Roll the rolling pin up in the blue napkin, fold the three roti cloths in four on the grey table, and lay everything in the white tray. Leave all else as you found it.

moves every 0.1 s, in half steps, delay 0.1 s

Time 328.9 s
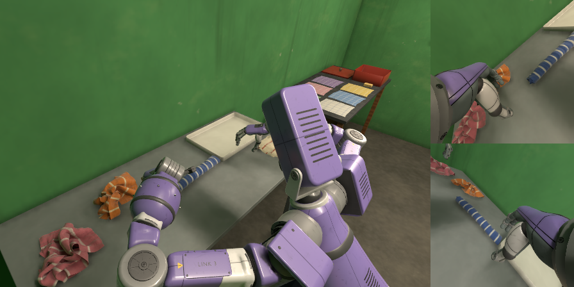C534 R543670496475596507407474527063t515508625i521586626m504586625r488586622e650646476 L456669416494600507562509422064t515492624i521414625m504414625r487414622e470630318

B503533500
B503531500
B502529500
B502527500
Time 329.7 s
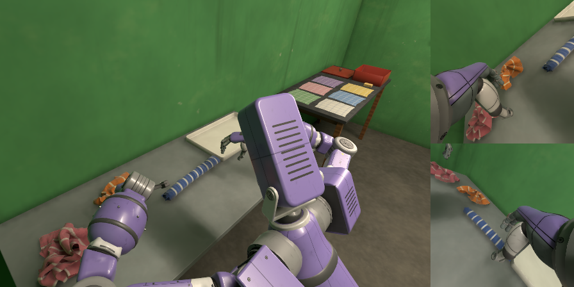C534 R526670479475596507407474527063t515508625i521586626m504586625r488586622e632646459 L439669399494600507562509422064t515492624i521414625m504414625r487414622e452630302

B502517500
B501515500
B501514500
B501511500
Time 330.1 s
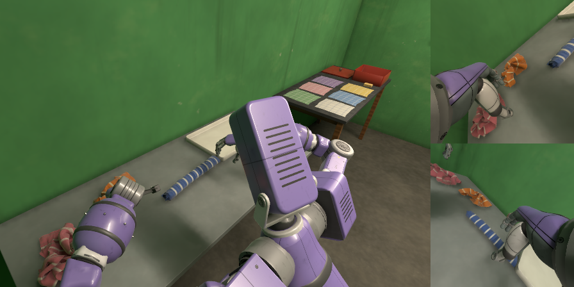C534 R520670475475596507407474527063t515508625i521586626m504586625r488586622e627646454 L434669395494600507562509422064t515492624i521414625m504414625r487414622e447630297

B501508500
B500506500
L502500502
hold
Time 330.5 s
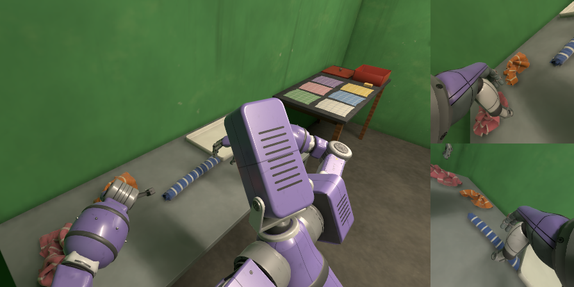C534 R518670472475596507407474527063t515508625i521586626m504586625r488586622e624646451 L431669392494600507562509422064t515492624i521414625m504414625r487414622e444630294

hold
hold
hold
hold
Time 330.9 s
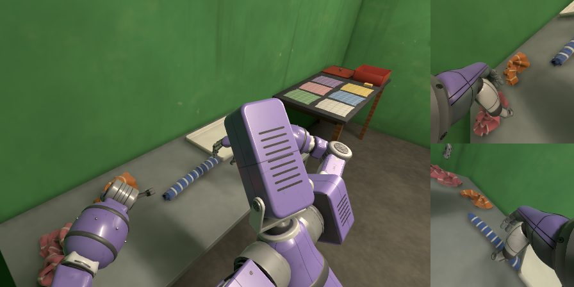C534 R518670472475596507407474527063t515508625i521586626m504586625r488586622e624646451 L431669392494600507562509422064t515492624i521414625m504414625r487414622e444630294

B502500500
B512500500
B528500500
B544501500
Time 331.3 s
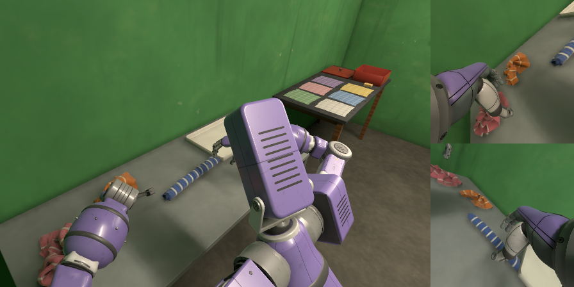C534 R517670472474596507408473527063t515508625i521586626m504586625r488586622e623646452 L430669392494600507562509422064t515492624i521414625m504414625r487414622e443630295

B550501500
B547501500
B533500500
B516500500
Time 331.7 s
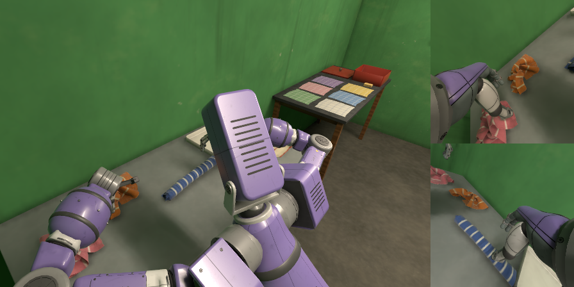C534 R502671485475597507407474527063t515508625i521586626m504586625r488586622e609646464 L415670405495600507562508422064t515492624i521414625m504414625r487414622e429630307

hold
hold
hold
hold
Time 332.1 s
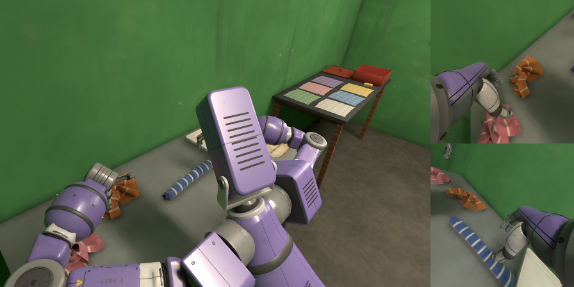C534 R500670487475596507407474527063t515508625i521586626m504586625r488586622e606646466 L413669407494600507562509422064t515492624i521414625m504414625r487414622e426630309

hold
hold
hold
hold
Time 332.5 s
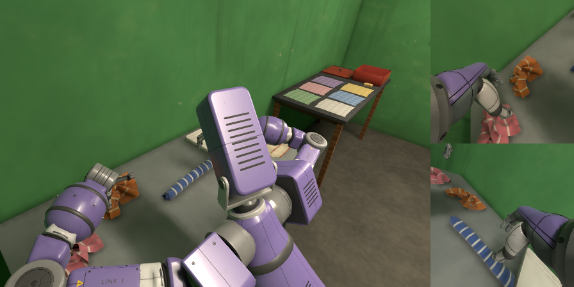C534 R500670487475596507407474527063t515508625i521586626m504586625r488586622e606646466 L413669407494600507562509422064t515492624i521414625m504414625r487414622e426630309

hold
L498504510500504500500
L497510520500508500500t500499500i500501500m500501500r500501500
L493518538500514500500
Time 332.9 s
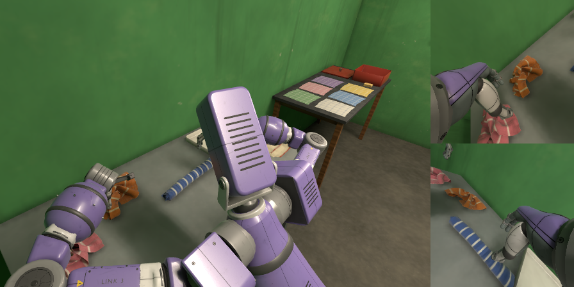C534 R500670487475596507407474527063t515508625i521586626m504586625r488586622e606646466 L413670408494600507562509422064t515492624i521414625m504414625r487414622e426630310

L490524552500518498500m501500500
L489530564498522498500t500499500i500501500m500501500
L489534568498524500500m501500500r500501500
L489534566500524500500t500495500i500503500m500502500
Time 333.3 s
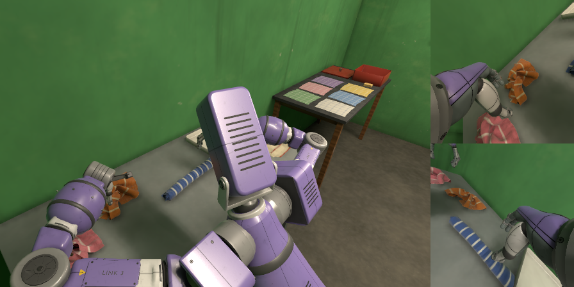C534 R500670487475596507407474527063t515508625i521586626m504586625r488586622e606646466 L411674417496600507552508415062t515492624i521415625m504414625r487414622e424631318

L490534562500524500500t500498500i500502500m500502500r500502500
L492534558500524500500t500494500i500503500e498514558
L494534554498522500500t501500500i500501500m500502500r500502500e500512554
L496534550498520500500t500501500e502516552
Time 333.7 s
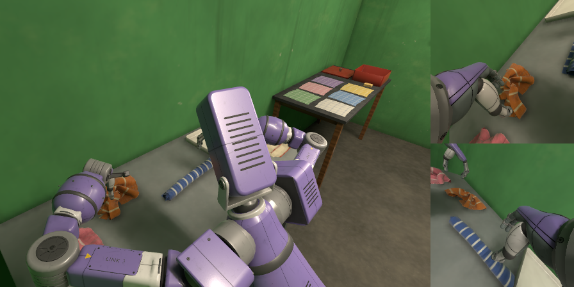C534 R500670487475596507407474527063t515508625i521586626m504586625r488586622e606646466 L409681430498600506536506407057t515488624i521417625m504416625r488416622e423634330

L498536546498518500500t500501500m500501500e502524550
Re500500500 L498534542498518500500m500501500r500501500e504522546
L501534538498518500500r500501500e506520542
L501532536500516500500t500495500i500503500m500501500r500501500
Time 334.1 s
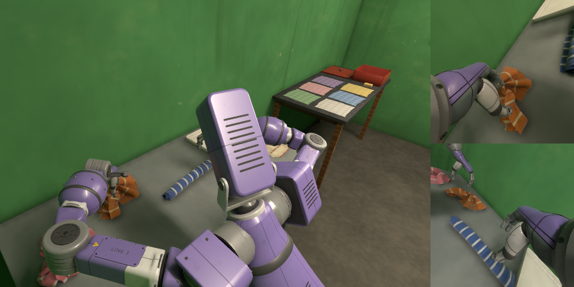C534 R500670487475597507407474527063t515508625i521586626m504586625r488586622e606647466 L408689440499600504523504403056t515488624i521418625m504418625r488417622e423639340

L501540532498516500500t500499500i500502500m500501500r500501500
L501532528498514500500t500495500i500503500m500502500r500501500
L501526522498512500500t500501500i500499500m500501500
L501520514498508500500i500499500
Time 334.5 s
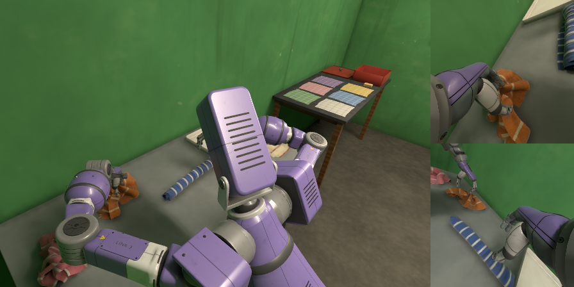C534 R500670487475596507407474527063t515508625i521586626m504586625r488586622e606646466 L408695446500600503513503401052t515486624i521420625m504419625r488418622e425643349

L502514510498504500500i500499500
hold
L502502502
hold
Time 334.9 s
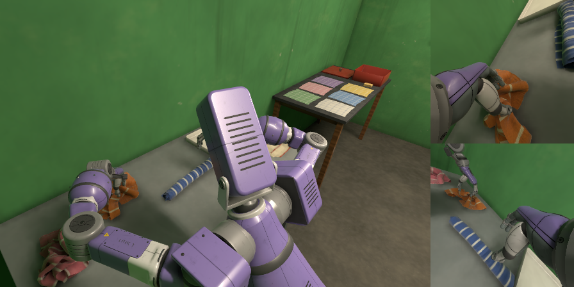C534 R500670487475596507407474527063t515508625i521586626m504586625r488586622e606646466 L409699449500600501508501400052t515486624i521420625m504420625r488419622e426645352

hold
L500504502500506500500i500501500r500501500
L502506504500514500500r500502500
L506512508500524500500t500495500i500503500m500502500
L506516510500534500500t500498500i500502500r500502500
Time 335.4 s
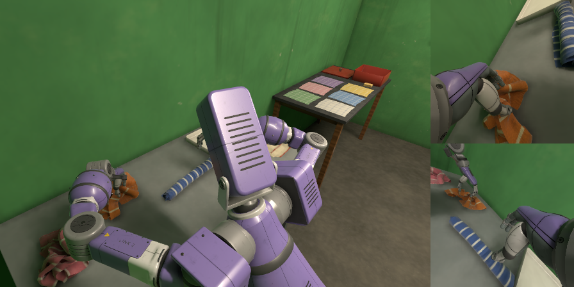C534 R500670487475596507407474527063t515508625i521586626m504586625r488586622e606646466 L409699449500600501504501400052t515486624i521420625m504420625r488419622e426647353

L506522510500538500500t500493500i500504500m500502500
L506522512500538500500t499500500i500501500m500502500r500502500
L508524510500532500500t500501500r500501500
L506522508500524500500t500502500
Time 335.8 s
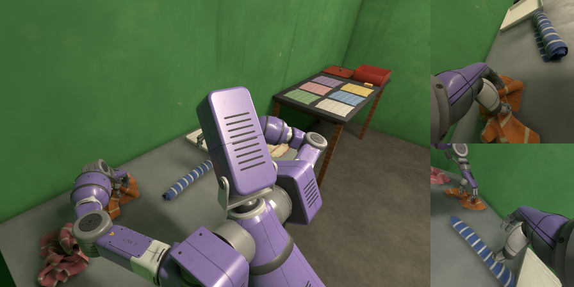C534 R500670487475596507407474527063t515508625i521586626m504586625r488586622e606646466 L410703451500600501479502402044t515482624i521423625m504422625r488421622e429652359

L502522504500516500500
L500520502
L500520502500504500500
L500518502
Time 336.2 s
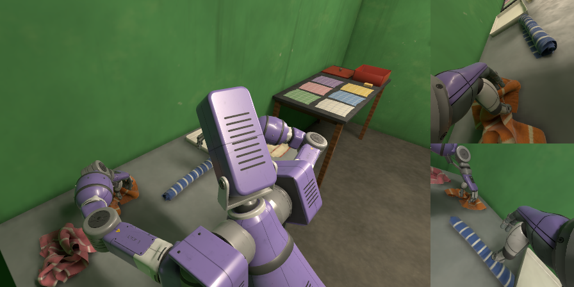C534 R500670487475596507407474527063t515508625i521586626m504586625r488586622e606646466 L411708453501600501467502406046t515484624i521423625m504423625r488422622e432655365

L502520502500504500500
L502518502
L500516502
L498514500
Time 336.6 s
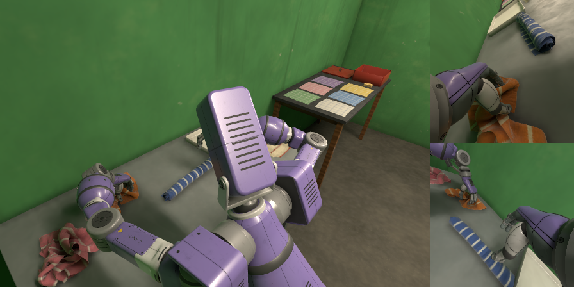C534 R500670487475596507407474527063t515508625i521586626m504586625r488586622e606646466 L411711453501600501465502406046t515484624i521423625m504423625r488422622e433657366

L500510500
L500508500
hold
hold
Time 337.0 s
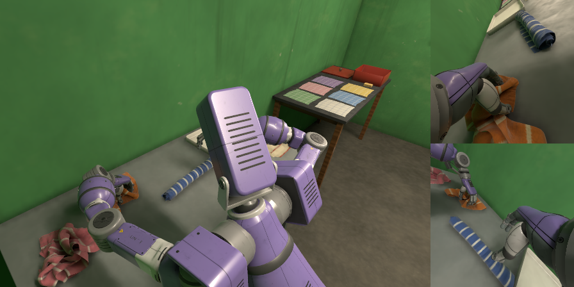C534 R500670487475596507407474527063t515508625i521586626m504586625r488586622e606646466 L411714453501600501465502406046t515484624i521423625m504423625r488422622e433658367

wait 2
L500502500
L500504500
L500508500
L500508500
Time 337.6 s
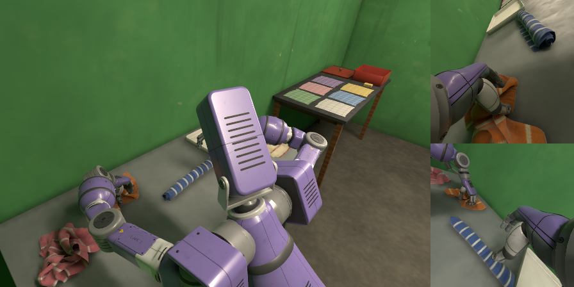C534 R500670487475596507407474527063t515508625i521586626m504586625r488586622e606646466 L411714453501600501465502406046t515484624i521423625m504423625r488422622e434659367

L500510500
hold
hold
hold
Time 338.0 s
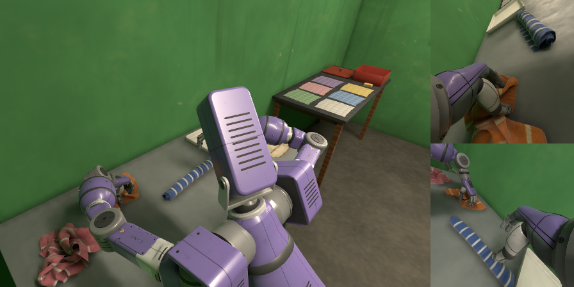C534 R500670487475596507407474527063t515508625i521586626m504586625r488586622e606646466 L411714453501600501465501406046t515484624i521423625m504423625r488422622e434659367

L500502500
L500496500502498500500
L500484500
L500476500504496500500
L500474500
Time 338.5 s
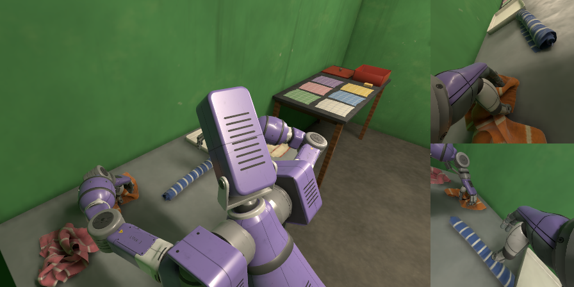C534 R500670487475596507407474527063t515508625i521586626m504586625r488586622e606646466 L411713453500600502466502406046t515484624i521423625m504423625r488422622e433658366

L498480500502496500500r500501500
L500488502
L500494500t500497500i500503500m500503500r500503500
L498498496t500495500i500502500m500501500r500506500
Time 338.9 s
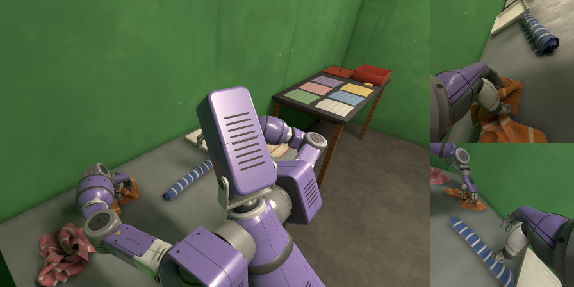C534 R500670487475596507407474527063t515508625i521586626m504586625r488586622e606646466 L411709453500600503468503405046t515484624i521423625m504423625r488422622e432657364

L496500494t501487498i500507499m500504499
L496500492t500497500i500504500m500504500
L498500492t500497500i500504500m500505500r500505500
L498500492t499499501i500503501m500504501r500505500
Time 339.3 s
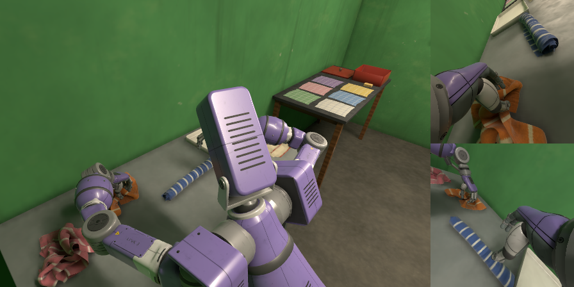C534 R500670487475596507407474527063t515508625i521586626m504586625r488586622e606646466 L410709452500600503468503405032t516475624i521429625m504427625r488428622e431657363

L496502492i500504500m500505500r500505500
L496502492t500497500i500505500m500505500r500505500
L496500492t500496500i500506500m500506500r500504500
L498500494t500495500m500505500r500503500
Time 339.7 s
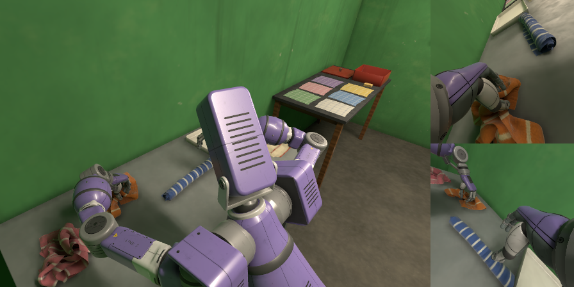C534 R500670487475596507407474527063t515508625i521586626m504586625r488586622e606646466 L410709451500600503468503405026t515474624i521433625m504433625r488434622e430657361

L500502496i500504500m500504500r500502500
L500508498t501493498i500505499m500503499r500505500
L500512498t502481494i500512497m500506498r500506500
L500518500t502477491i499514495m500507497r500506500
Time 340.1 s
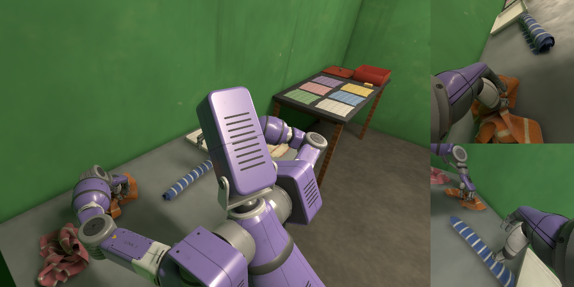C534 R500670487475596507407474527063t515508625i521586626m504586625r488586622e606646466 L410709450500600503468503405017t515469624i521438625m504438625r488437622e430657360

L500520500t501485495i499509497m500505498
L500520500t500497500i500503499m500502500r500503500
L500516500t501502502i500501500m500500501
Lt500504502i500501500r500502500
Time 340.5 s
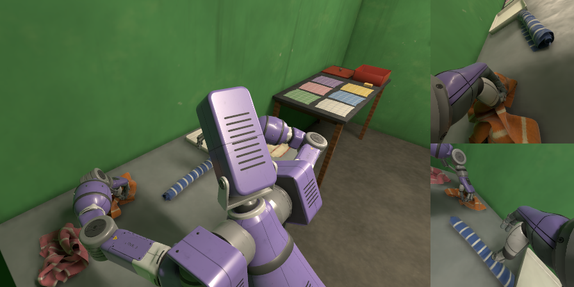C534 R500670487475596507407474527063t515508625i521586626m504586625r488586622e606646466 L409713450500600503468503405000t515454620i521445624m504444623r488444622e430659360

Lt500505502m500500501r500502500
Lt500505502i500500501r500502500
Lt500505502i500499501m500499501
Lr500502500
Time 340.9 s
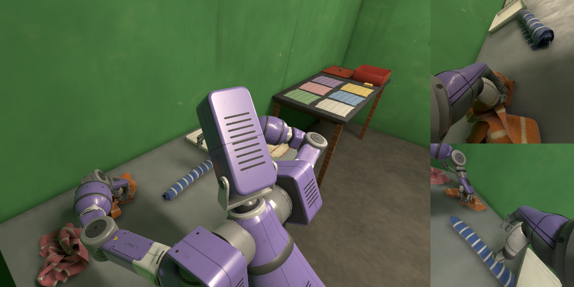C534 R500670487475596507407474527063t515508625i521586626m504586625r488586622e606646466 L409714450500600503468503405000t515460623i521446624m504444624r488447622e430660361

Lm500500501
hold
L500502502500502498500t500502500m500499500r500499500
Lt500503501i500496501m500497500r500494500
L502502504498502500500t500506501i500493501m500494501r500490500
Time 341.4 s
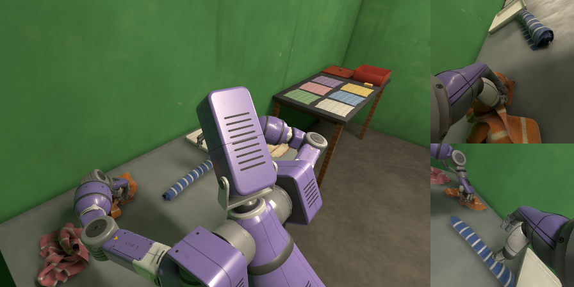C534 R500670487475596507407474527063t515508625i521586626m504586625r488586622e606646466 L409714450501600503467504406003t515463624i521445625m504444625r488448622e431660361

L502502504498504500500t500504501i500494501m500496501r500492500
L502502506498504500500t500505500i501492500m500493500r500493500
L502502506t500502500i501495500m500496500r500498500
L502502506500502500500t500506500i501491500m500492500r500495500
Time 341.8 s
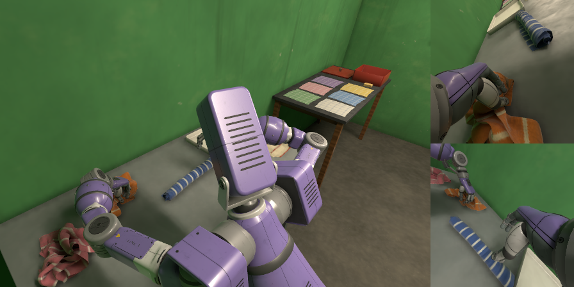C534 R500670487475596507407474527063t515508625i521586626m504586625r488586622e606646466 L410714451501600502465502406014t515468624i521439625m504438625r488437622e432660363

L502502504r500498500
L504502504t500508500i500491501m499492501r500495500
L502502504i499496501m500497501
L502502506t501509500m500498500r500495500
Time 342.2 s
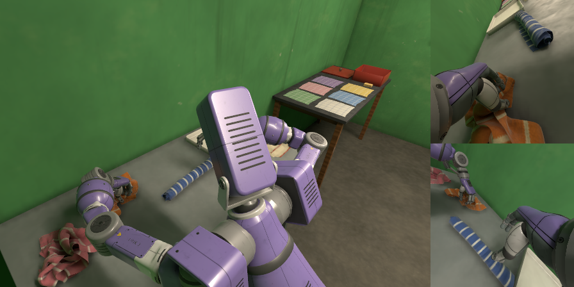C534 R500670487475596507407474527063t515508625i521586626m504586625r488586622e606646466 L410714452501600502465503406028t514473624i522430625m504431625r488433622e432660365

L502502506t501509500i500499500m500498500r500496500
L502502504t501509500m500497500r500496500
L502502504t501508500i500497499m500497500r500497500
L500502504t501507500m500497500r500497500
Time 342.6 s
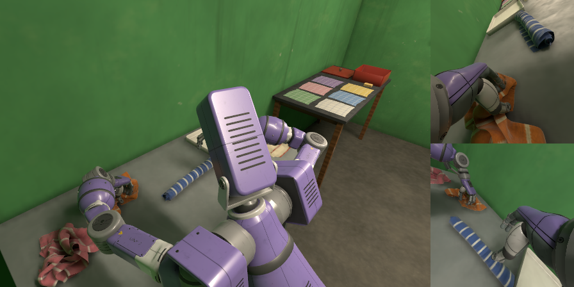C534 R500670487475596507407474527063t515508625i521586626m504586625r488586622e606646466 L411714453501600502465502407038t515481624i521428626m504428625r488428622e433660366

L500502504t500507500i500496500m500496500r500496500
L502500504
L502500504t500506500i500496500m500496500r500495500
L502500506
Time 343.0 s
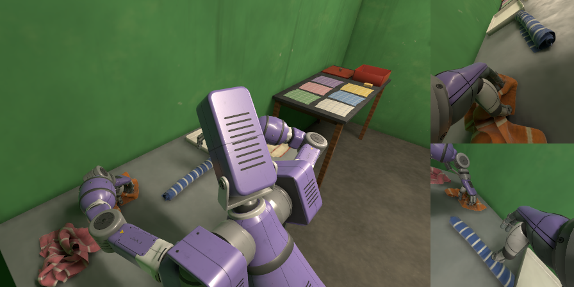C534 R500670487475596507407474527063t515508625i521586626m504586625r488586622e606646466 L411714454501600502465502406048t515487624i521424625m504424625r488424622e434660367

Li500497500m500497500r500497500
L502500504t500502501
Lt500500501
L500502502t500498501
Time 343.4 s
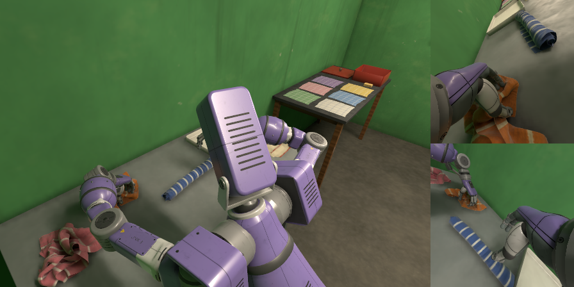C534 R500670487475596507407474527063t515508625i521586626m504586625r488586622e606646466 L411714454501600502465502406055t515491624i521421625m504421625r488421622e434659368

Lt500495500i500502500m500501500r500504500
Lt500488499i500505499m500503499r500506500
Lt501481498i500509499m500505499
Lt501482498i500509499m500505499r500504500
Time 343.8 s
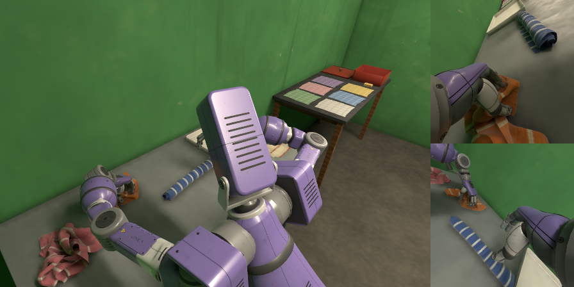C534 R500670487475596507407474527063t515508625i521586626m504586625r488586622e606646466 L411714454501600502465502406046t515484624i521424625m504423625r488425622e435659368

Lt501491499m500505500r500504500
Lt500499500i500503500m500504500r500506500
Lt499503501m500504501r500506500
Lr500505500
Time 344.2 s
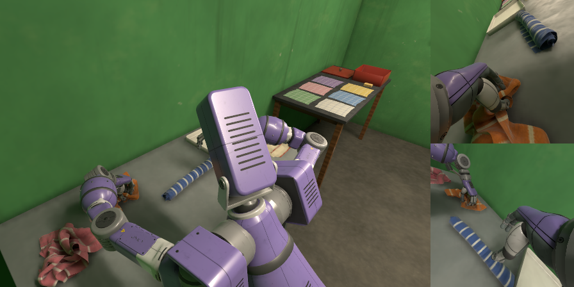C534 R500670487475596507407474527063t515508625i521586626m504586625r488586622e606646466 L411714455501600502465503406027t516472623i521432624m504429624r488431622e435660368

L500500500
L500500500498500500500t500504501i500498501m500499500r500499500
Lt500506501i500495501m500496500r500493500
L500500500498500502500t500508501i500493501m500494500r500490500
